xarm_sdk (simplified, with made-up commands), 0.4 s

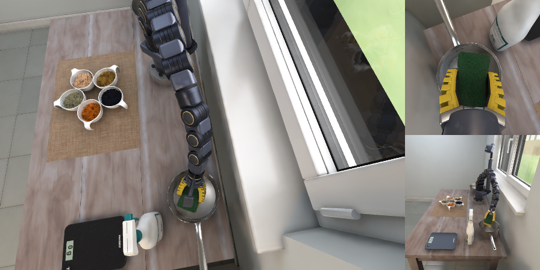R 395 452 156, 53 16 -83, 30 -96 0, 48. Camera 389 504 775, -26 -21 -94, -58 81 -2
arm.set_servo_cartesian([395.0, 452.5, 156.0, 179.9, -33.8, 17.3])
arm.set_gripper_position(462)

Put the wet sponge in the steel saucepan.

arm.set_servo_cartesian([398.1, 453.0, 135.2, 179.9, -33.8, 17.2])
arm.set_gripper_position(429)
